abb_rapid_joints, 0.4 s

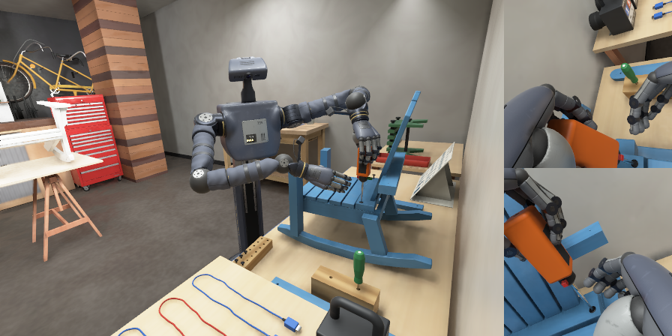R joints 58 17 -73 99 37 -33 99, 509 186 326, -18 88 -43, 98 20 -1, 64, tips 15 7 124, 21 86 125, 4 87 125, -12 87 121, -28 89 109. L joints 120 61 -114 111 85 -55 32, 548 244 399, 2 1 -100, -93 36 -1, 33, tips -6 -22 121, 22 -65 124, 8 -75 125, -12 -74 122, -27 -69 109. Torso joints 719. Base. Camera 1236 -391 664, -91 29 -30, 33 94 -7
T_ROB_R: MoveAbsJ [57.9,17.3,-73.3,99.2,37.0,-33.0,98.8], vmax, fine, tool0;
T_ROB_R: g_MoveTo 64.0;
T_ROB_R: Set_thumb [14.9,7.4,123.9];
T_ROB_R: Set_index [21.0,86.2,125.1];
T_ROB_R: Set_middle [3.8,86.7,125.2];
T_ROB_R: Set_ring [-12.3,87.3,121.4];
T_ROB_R: Set_little [-27.6,88.7,109.4];
T_ROB_L: MoveAbsJ [120.2,61.2,-114.0,111.1,84.6,-54.8,31.7], vmax, fine, tool0;
T_ROB_L: g_MoveTo 32.8;
T_ROB_L: Set_thumb [-5.6,-22.3,121.1];
T_ROB_L: Set_index [21.6,-65.5,123.9];
T_ROB_L: Set_middle [7.6,-74.8,125.2];
T_ROB_L: Set_ring [-12.5,-73.6,121.8];
T_ROB_L: Set_little [-27.0,-68.9,109.3];
Set_torso [719.3];
Set_base [0.0,0.0,0.0];

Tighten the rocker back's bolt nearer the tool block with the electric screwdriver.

T_ROB_R: MoveAbsJ [57.8,17.2,-73.3,99.4,36.8,-33.2,98.9], vmax, fine, tool0;
T_ROB_R: g_MoveTo 64.6;
T_ROB_R: Set_thumb [14.8,7.3,123.9];
T_ROB_R: Set_index [21.0,86.0,125.1];
T_ROB_R: Set_middle [3.9,86.9,125.2];
T_ROB_R: Set_ring [-12.4,87.1,121.4];
T_ROB_R: Set_little [-27.6,89.5,109.1];
T_ROB_L: MoveAbsJ [122.2,57.7,-116.1,113.6,75.3,-61.4,54.8], vmax, fine, tool0;
T_ROB_L: g_MoveTo 15.5;
T_ROB_L: Set_thumb [16.5,-48.1,116.5];
T_ROB_L: Set_index [20.9,-59.3,122.7];
T_ROB_L: Set_middle [4.8,-64.4,122.7];
T_ROB_L: Set_ring [-11.5,-68.9,120.9];
T_ROB_L: Set_little [-27.1,-68.7,109.3];
